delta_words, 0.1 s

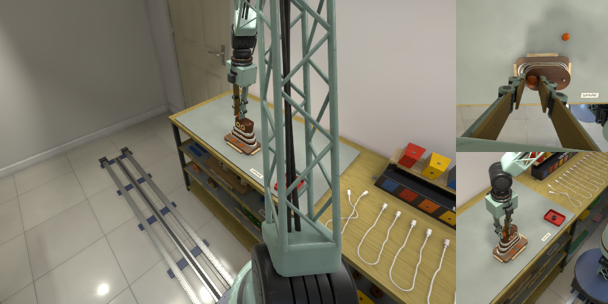R 57 540 864, 0 100 0, 56 0 -83, 31. Camera 727, 0 68 73, 100 0 0

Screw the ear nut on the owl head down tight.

R right 0 ccw 20
